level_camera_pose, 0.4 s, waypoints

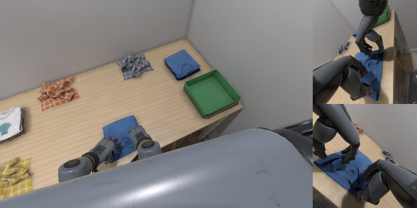R -83 672 151, 1 100 1, -49 0 87, 36, tips 17 21 123, 26 73 125, 6 73 125, -15 74 121. L -193 668 99, 0 100 0, -36 0 -93, 36, tips 17 -21 123, 26 -73 124, 6 -73 125, -15 -73 121. Base. Camera 720, 0 89 46, 100 0 0
R479668288501600501451500587036t500500500i500500500m500500500r500500500 L452667275500600500464500407036t500500500i500500500m500500500r500500500 B500500500

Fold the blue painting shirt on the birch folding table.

R479670288501600501451500587036t500501500 L452669275500600499464500407036
